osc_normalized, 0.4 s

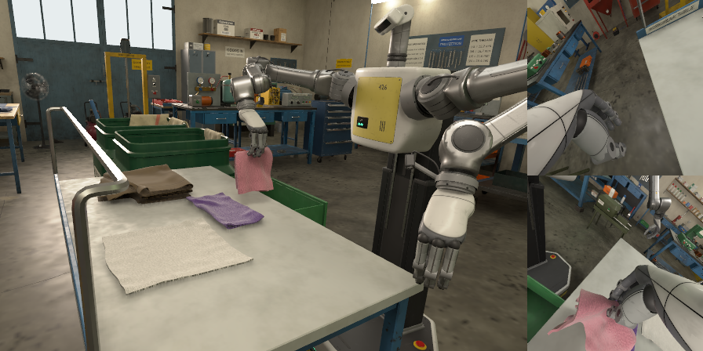R 517 -131 993, 3 -12 -99, -16 98 -13, 1, tips 18 45 134, 26 62 135, 7 64 136, -11 56 131. L 474 590 921, -14 -10 -98, -81 -55 18, 31, tips 15 -27 134, 25 -74 136, 7 -75 136, -11 -75 132. Base. Camera 977 976 1236, -40 -88 -26, -92 40 4

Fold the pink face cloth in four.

[-0.101, -0.398, -0.013, -0.039, -0.007, -0.002, 1.00, 0.000, 0.000, 0.000, 0.000, 0.000, 0.000, 0.000, 0.000, 0.000, 0.000, 0.000, 0.000, 0.000, 0.000, 0.000, 0.000, 0.000, 0.000, 0.40, 0.000, 0.000, 0.000, 0.000, 0.000, 0.000, 0.000, 0.000, 0.000, 0.000, 0.000, 0.000, 0.000, 0.000, 0.000]
